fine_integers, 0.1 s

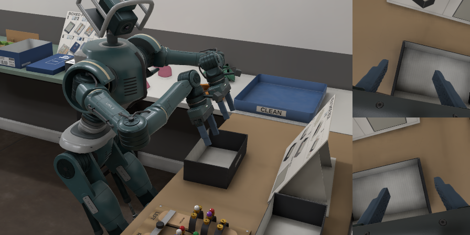R 461 -117 175, 42 0 -91, 0 -100 0, 80. L 460 116 176, 43 0 -90, 1 -100 0, 80. Base. Camera 841 -1483 853, -32 86 -40, 93 36 2
46068,-11748,17463,30637,-18,6777,7954,45984,11650,17587,30640,147,6936,7983,0,0,0

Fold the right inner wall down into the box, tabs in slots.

done
